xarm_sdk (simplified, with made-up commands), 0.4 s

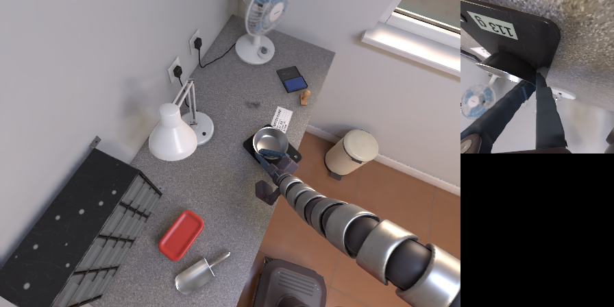R 589 480 957, 61 53 -59, -79 39 -47, 5. Camera 176 525 1874, 38 7 -92, 30 -95 5
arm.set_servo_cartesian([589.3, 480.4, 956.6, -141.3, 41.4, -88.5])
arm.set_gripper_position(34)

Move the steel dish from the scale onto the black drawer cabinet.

arm.set_servo_cartesian([588.5, 480.1, 958.5, -141.4, 41.5, -88.5])
arm.set_gripper_position(4)
